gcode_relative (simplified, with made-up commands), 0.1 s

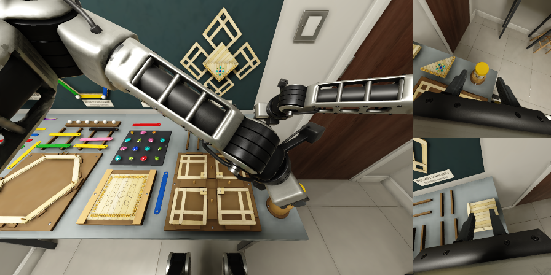R 569 -222 124, 63 -1 -77, -2 -100 0, 32. L 262 -190 167, 8 -64 -77, -99 -13 0, 65. Base. Head 0 46. Camera 121 0 470, 70 0 -72, 0 -100 0

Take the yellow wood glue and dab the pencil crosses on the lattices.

T2 G91 G1 X0.5 Y-3.1 Z-5.0
